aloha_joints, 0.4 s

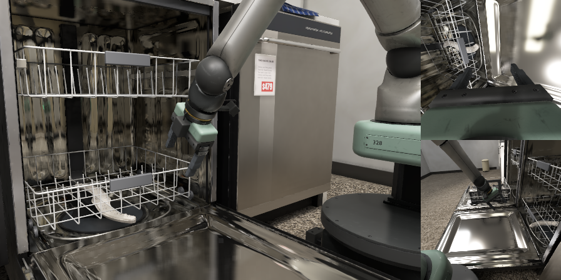R joints 5 48 -22 105 -41 24 19, 510 -313 268, -1 -55 -83, 0 83 -55, 90. Torso joints 109. Camera 938 314 424, -63 -76 -15, -77 64 1
[0.081, 0.841, -0.392, 1.830, -0.718, 0.412, 0.329, 0.82, 0.109]

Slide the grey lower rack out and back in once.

[0.063, 1.064, -0.585, 1.691, -0.794, 0.298, 0.439, 0.75, 0.109]
